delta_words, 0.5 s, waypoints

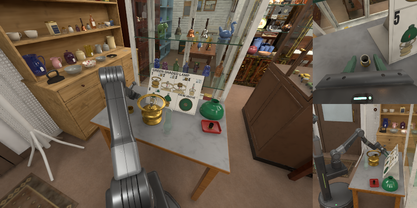R -144 610 874, 48 64 60, 78 0 -63, 52. Camera 644, 0 62 78, 100 0 0

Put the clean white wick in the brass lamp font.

R right 0 close 37
